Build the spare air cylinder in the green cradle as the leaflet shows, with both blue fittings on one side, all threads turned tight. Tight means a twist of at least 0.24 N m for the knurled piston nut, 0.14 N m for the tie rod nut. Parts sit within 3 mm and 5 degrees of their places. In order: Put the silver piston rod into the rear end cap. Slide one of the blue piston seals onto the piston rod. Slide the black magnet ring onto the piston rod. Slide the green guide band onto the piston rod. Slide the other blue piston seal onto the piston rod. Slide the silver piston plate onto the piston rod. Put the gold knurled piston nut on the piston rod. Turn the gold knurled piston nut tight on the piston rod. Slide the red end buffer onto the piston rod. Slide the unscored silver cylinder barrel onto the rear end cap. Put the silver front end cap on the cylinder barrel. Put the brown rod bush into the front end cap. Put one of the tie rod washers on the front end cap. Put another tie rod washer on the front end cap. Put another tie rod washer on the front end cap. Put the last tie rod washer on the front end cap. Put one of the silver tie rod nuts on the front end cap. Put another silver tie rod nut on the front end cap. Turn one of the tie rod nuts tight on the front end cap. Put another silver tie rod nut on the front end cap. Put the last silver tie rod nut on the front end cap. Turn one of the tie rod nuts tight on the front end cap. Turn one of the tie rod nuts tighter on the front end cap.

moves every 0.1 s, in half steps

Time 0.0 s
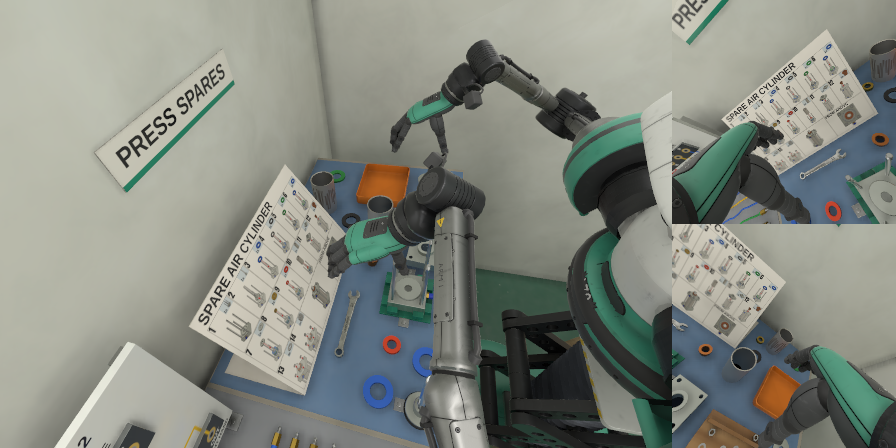C549 R538619412499600500403499525096t515488623i521606624m504606625r487607622l472604602e630617429 L503620328500600500597500475096t515512623i521394624m504394625r487393622l472396602e519589238

hold
R502492499 L502492499e498516505
R502476499e494492496 L502476499e499532516
R502460499501500502500e490484494 L502460499501500502500e504532522
R502454499e493472495 L502456499e509526524
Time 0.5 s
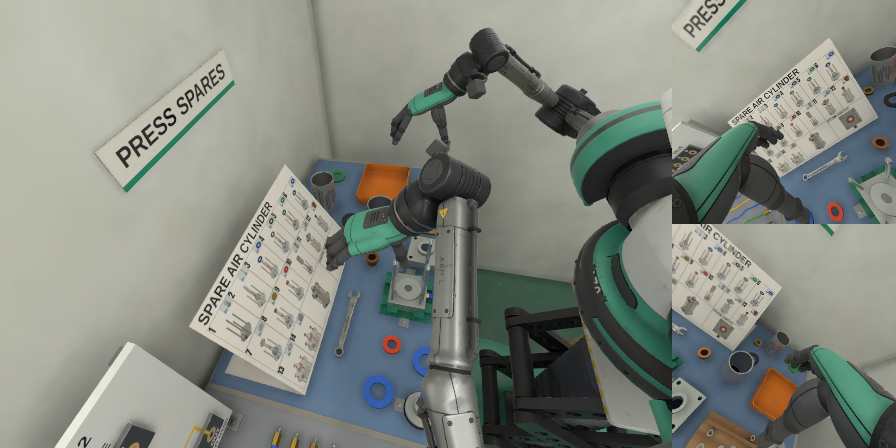C549 R538613412499600500403499525096t515488623i521606624m504606625r487607622l472604602e629614429 L503614328500600500597500475096t515512623i521394624m504394625r487393622l472396602e519594241

R502464499e496470495 L502466499e510528526
R498480501499500498500e494484496 L498482501499500498500e509536529
Re492500497 Le508542525
R496502502
L500502500
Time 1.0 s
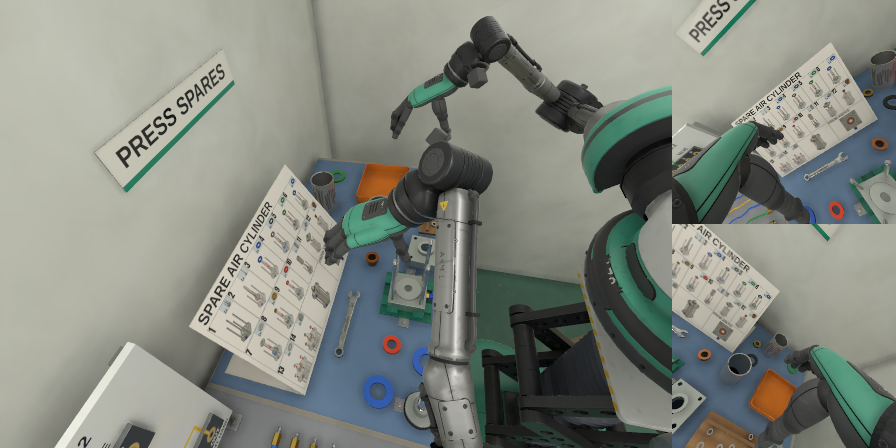C549 R538610412500600500403500525096t515488623i521606624m504606625r487607622l472604602e628611428 L503611329501600500597499475096t515512623i521394624m504394625r487393622l472396602e522602247

hold
hold
B499498500
B498492499
B496482499
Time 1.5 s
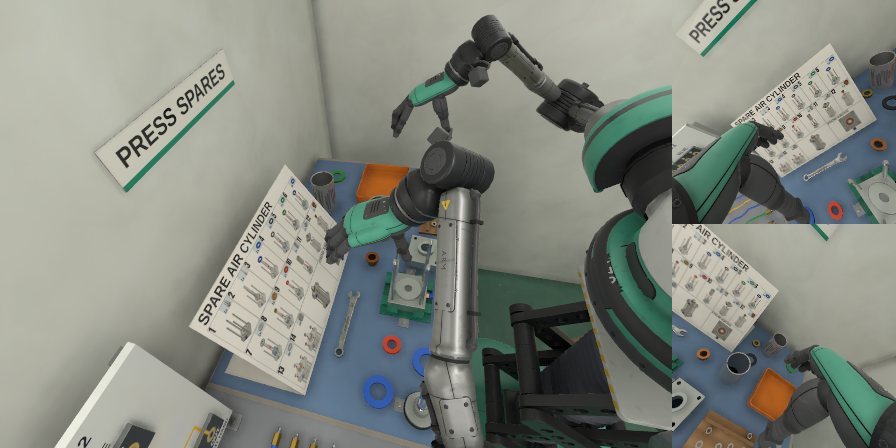C549 R539609412500600500403500525096t515488623i521606624m504606625r487607622l472604602e629611429 L504611329501600500597500475096t515512623i521394624m504394625r487393622l472396602e522602248

B494472498
B492464497
B490459497
L502498504 B490459497
B491462497
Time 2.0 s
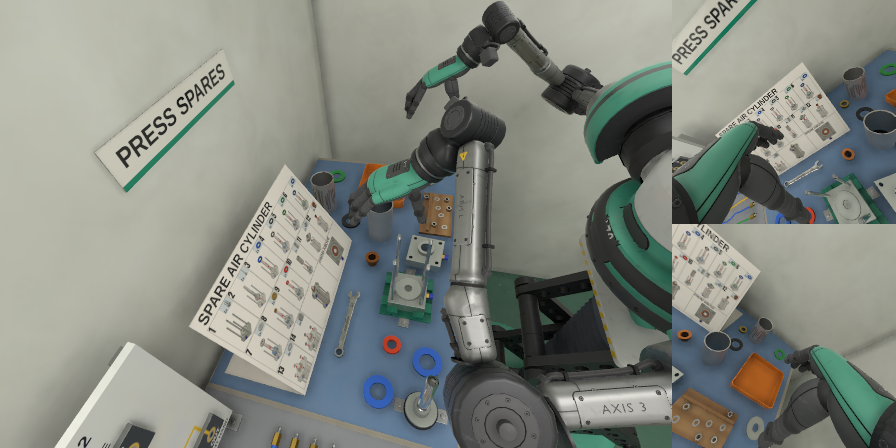C549 R551609434499600500404499526096t515488623i521606624m504606625r487607622l472604602e639611447 L515610351500600500596500473096t515512623i521394624m504394625r487393622l472396602e531602267

B492468497
B494475498
B497485499
hold
hold
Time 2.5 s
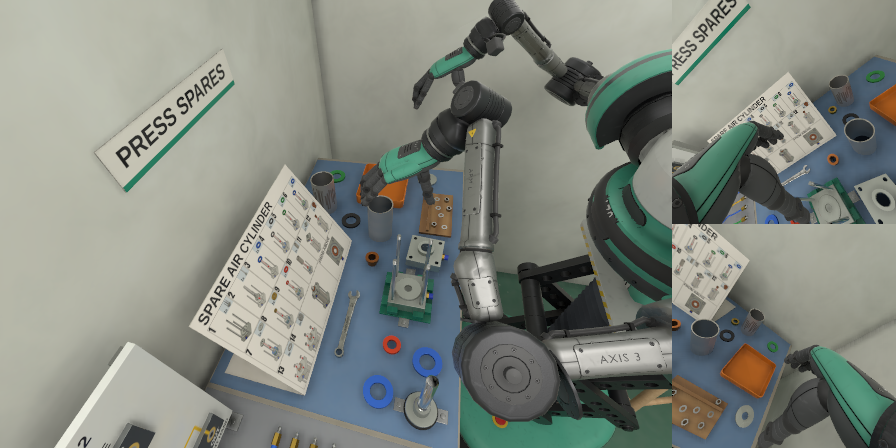C549 R556609443499600499404499527096t515488623i521606624m504606625r487607622l472604602e645611457 L519610360500600500596500473096t515512623i521394624m504394625r487393622l472396602e536602278

hold
hold
hold
hold
hold
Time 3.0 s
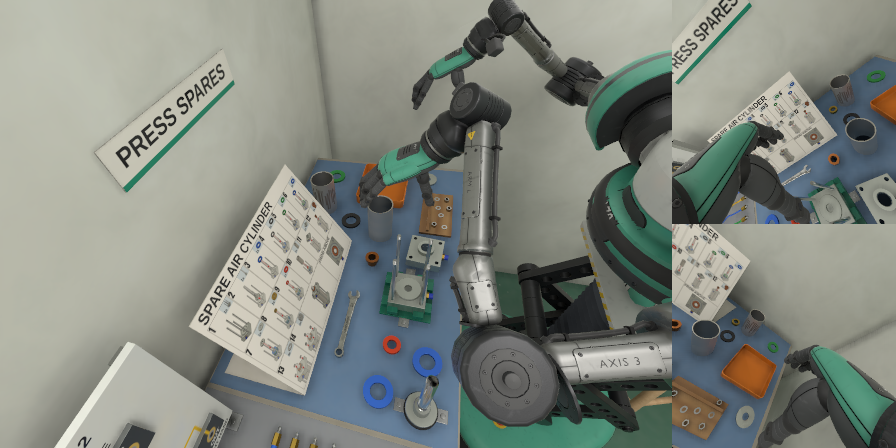C549 R556609443499600500404499527096t515488623i521606624m504606625r487607622l472604602e645611457 L519610360500600500596500473096t515512623i521394624m504394625r487393622l472396602e536602277

hold
hold
hold
Li501500500r500516501l500505502
Li502500500m501500500r500544492l502529507
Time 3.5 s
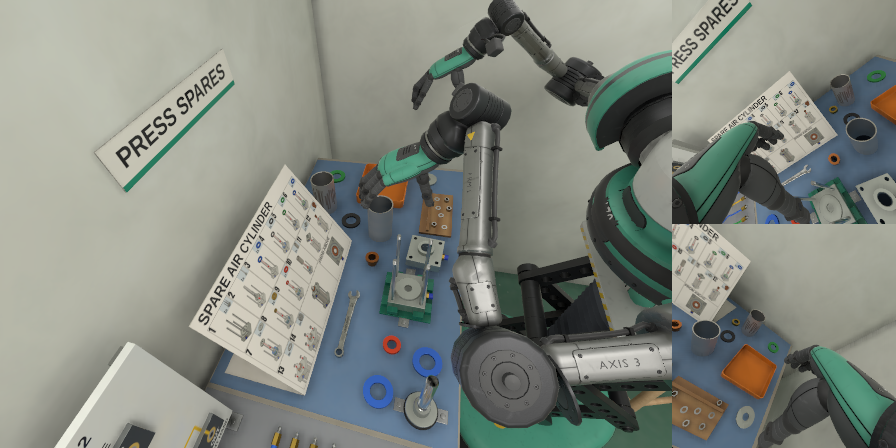C549 R555609442499600500404500527096t515488623i521606624m504606625r487607622l472604602e645611457 L519610359500600500596500473096t515512623i522394624m504394625r487404623l472400604e536602277

Li502500500m502500500r502562465l506558491
Lr503546448l507558463
Ll505531455
Ll501506468
hold
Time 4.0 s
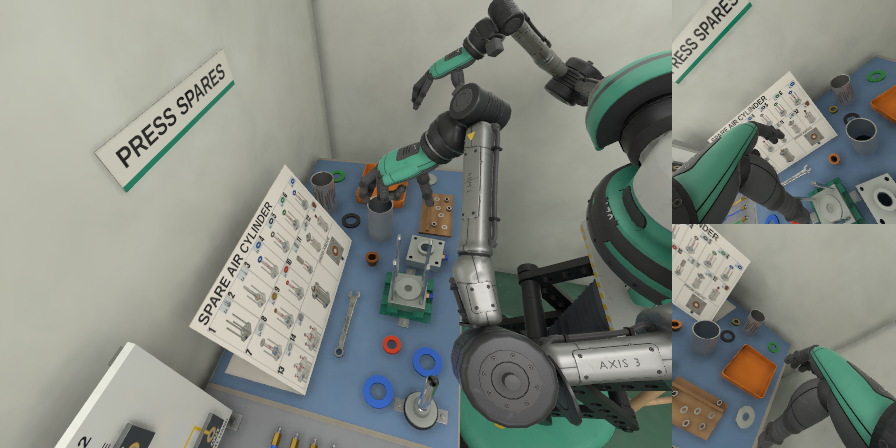C549 R555609442499600500404500527096t515488623i521606624m504606625r487607622l472604602e645611457 L519610359500600500596500473096t515512623i523394624m506394625r490460570l479461562e536602277

Lt500499500i501505501m500502500r500500496l500500495
L501494488500508500500t500493501i501510501m500507500l500500498e499492480
L502490472500516500500t500488501i500514501m500512500e501492457
L504500440500534500500t500485501i500512500m500512500e513510420
L505516412500552500500t500487500i500511500m500512500e533528378
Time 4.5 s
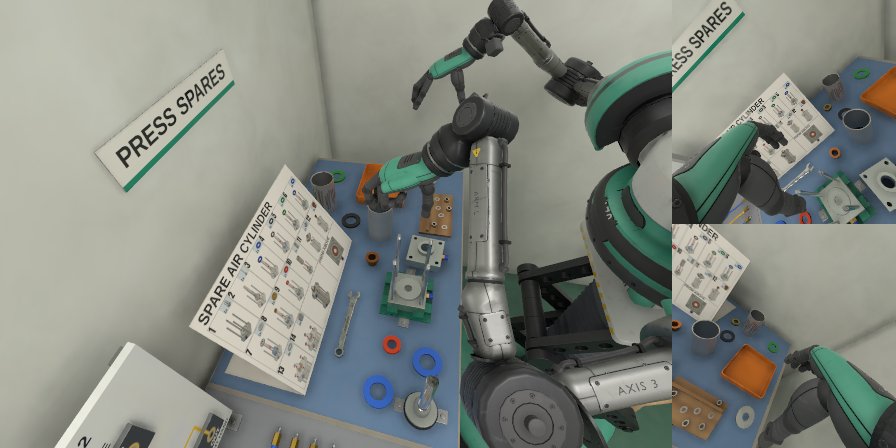C549 R555609443499600500404500527096t515488623i521606624m504606625r487607622l472604602e645611457 L519610350500600500589500455074t515498624i524411626m506407625r490460567l479461560e537602268

L505526394500560500500t500487500i500511500m500512500
L506528392500562500500t500493500i500505500m500512500
L505528394499564498500t500494500i500504500m500505500
L505526394499564498500t500499500i500501500
L505526394499564498500t500488499i499507499m500505499r500499498l500500499
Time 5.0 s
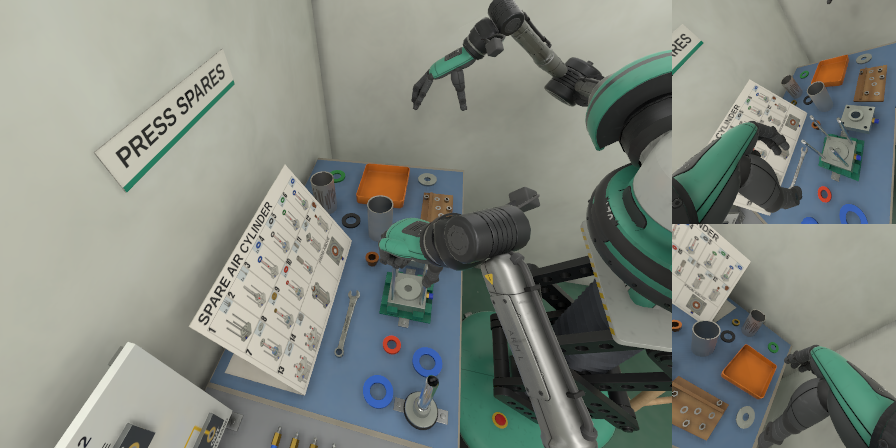C549 R555609442499600500404500527096t515488623i521606624m504606625r487607622l472604602e645611457 L521618321500600500549500413054t515487624i524419626m506418625r490460567l479461560e556607232

L505528393499564498500t500498500i500502500m500502500r500500499l501500500
L505528393500562500500t500491499i500505499m500506499r500500499l500500499
L503526394502562499500t500504500i500498500m500499500r500500501l500500501
L504526395501562497500i500498500
L504526400499560498500
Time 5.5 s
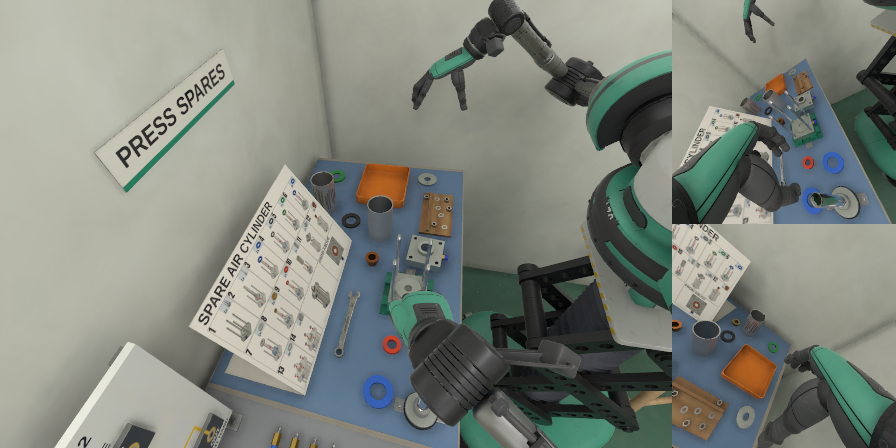C549 R555609442499600500404499527096t515488623i521606624m504606625r487607622l472604602e645611457 L522625293499600500492500400048t515485624i523422625m506421625r490460566l479461560e576596215

L504528422499546498500
L503530452499528498500
L502522477499514498500
hold
hold
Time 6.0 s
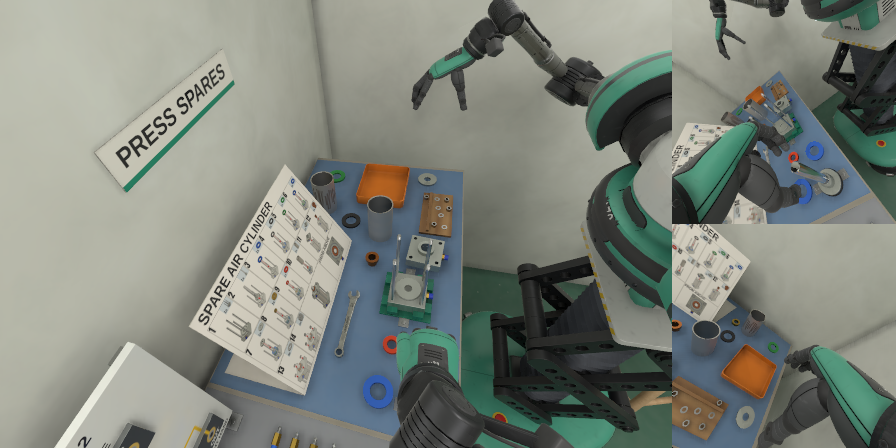C549 R555609442499600500404500527096t515488623i521606624m504606625r487607622l472604602e645611457 L522630284500600501474501404050t515486624i523421625m506421625r490460566l478461560e579593213

hold
L501516497
L500534496498500501500
L503542496
L503542496
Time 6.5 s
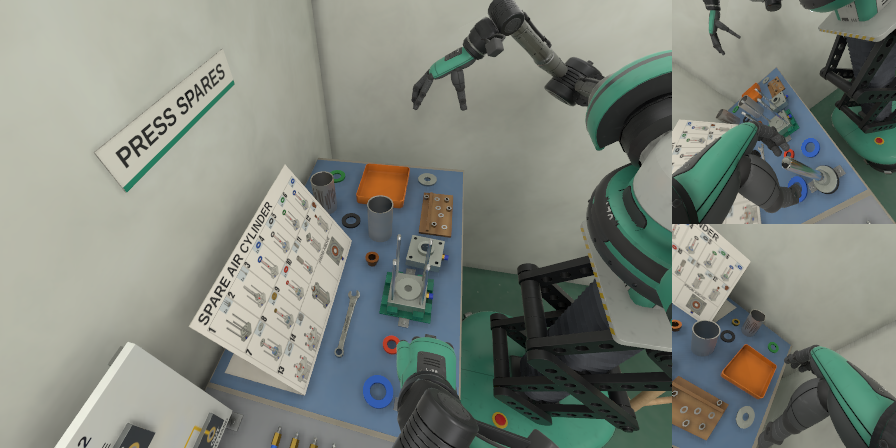C549 R555609442499600500404500527096t515488623i521606624m504606625r487607622l472604602e645611457 L522637283500600500473500404050t515486624i523421625m506421625r490460566l478461560e580592213

L501538497
L499534498
L500530500
L500526500
L502516499
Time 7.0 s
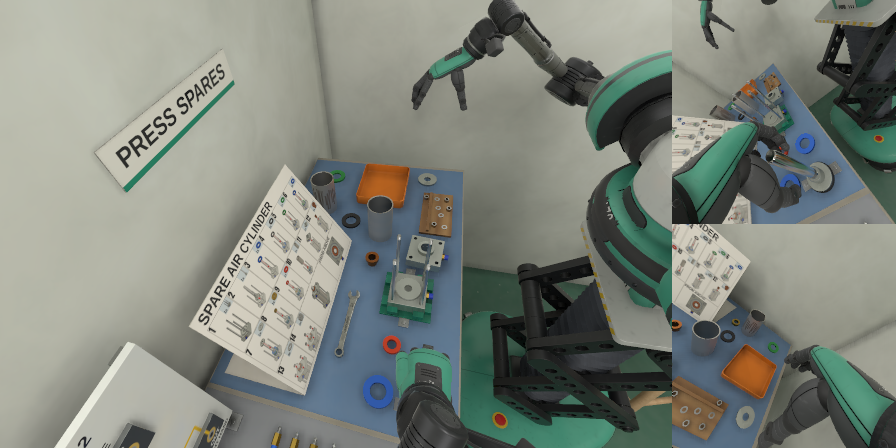C549 R555609442499600500404500527096t515488623i521606624m504606625r487607622l472604602e645611457 L522646283500600500474500404050t515486624i523421625m506421625r490460566l478461560e580593213

hold
L500498500
Lt500497500i500502500m500502500
Lt500491500i500508500m500508500
Lt500488500i500512500m500511500
Lt500489500i500512500m500511500
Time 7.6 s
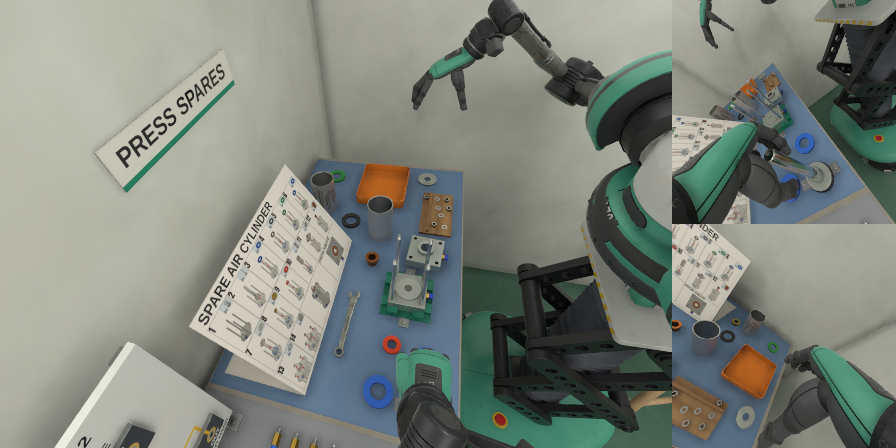C549 R555609442499600500404500527096t515488623i521606624m504606625r487607622l472604602e645611457 L522646283500600500474500404031t515476624i524431625m506430625r490460566l478461560e580592213

Lt500491500i500511500m500511500
Lt500491500i500499500m500511500
Lt500498500i500501499m500499500
Lt500499499i500502499m500498499r500500499l500500499
Lt501494497i499507498m500501498r500500497l501500497
